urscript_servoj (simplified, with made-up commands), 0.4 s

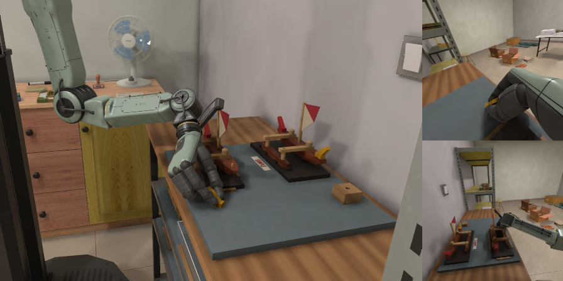R joints 27 4 98 -49 -77 124, 482 -391 880, 51 -48 -72, -70 -71 -2, 0, tips 20 41 149, 22 69 151, 8 52 89, -14 48 80. Torso joints 690. Camera 337 -1093 1293, 17 92 -36, 98 -17 3
servoj([0.4704, 0.0658, 1.7120, -0.8475, -1.3447, 2.1656])
rq_move(254)
set_thumb([0.020, 0.041, 0.149])
set_index([0.022, 0.069, 0.151])
set_middle([0.008, 0.052, 0.089])
set_ring([-0.014, 0.048, 0.080])
set_torso([0.690])

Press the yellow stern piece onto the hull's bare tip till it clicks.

servoj([0.4705, 0.0670, 1.7308, -0.8440, -1.3581, 2.1500])
rq_move(255)
set_thumb([0.021, 0.054, 0.144])
set_index([0.024, 0.055, 0.145])
set_middle([0.008, 0.052, 0.085])
set_ring([-0.014, 0.048, 0.076])
